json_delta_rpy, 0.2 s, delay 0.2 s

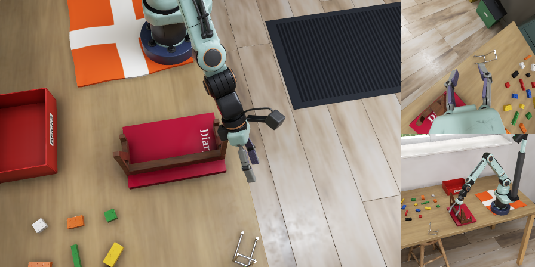R 484 114 183, 58 26 -77, 79 -40 47, 43. Camera 679 -30 858, -39 7 -92, 18 98 0

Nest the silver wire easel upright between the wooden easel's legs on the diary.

{"arm": {"position": {"x": 33.7, "y": -14.7, "z": -13.5}, "rotation": {"roll": 0.1, "pitch": -0.6, "yaw": -0.7}, "grip": 0.46}}
